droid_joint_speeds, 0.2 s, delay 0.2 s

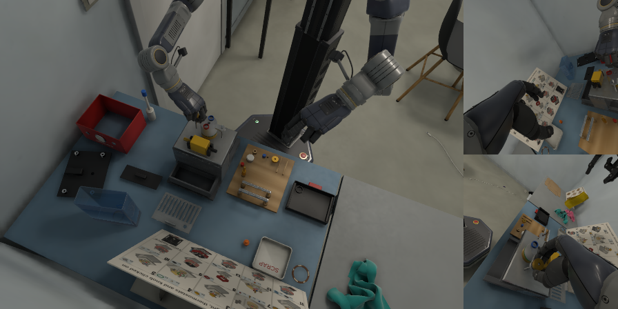R joints 23 49 -62 55 78 -79 -85, 510 -75 225, 0 0 -100, -22 98 0, 18, tips 14 29 124, 24 64 126, 6 61 125, -10 40 58, -21 40 53. L joints 74 24 -52 120 47 -84 -21, 457 270 413, 25 -9 -97, -91 33 -26, 64, tips 15 -7 125, 24 -86 126, 7 -86 126, -10 -41 66, -21 -39 59. Torso joints 810. Base. Camera 898 404 1068, -38 -30 -88, -67 74 4

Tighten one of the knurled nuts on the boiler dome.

[0.39, -0.69, -0.08, 0.88, -1.54, 0.54, 2.19, 0.97, 0.000, 0.000, 0.000, 0.000, 0.000, 0.000, 0.000, 0.000, 0.000, 0.000, 0.000, 0.000, 0.000, 0.000, 0.000, 0.00, 0.00, 0.00, -0.01, 0.00, 0.00, 0.00, 0.33, 0.000, 0.000, 0.000, 0.000, 0.000, 0.000, 0.000, 0.000, 0.000, 0.000, 0.000, 0.000, 0.000, 0.000, 0.000, 0.000, 0.000, 0.000, 0.00]
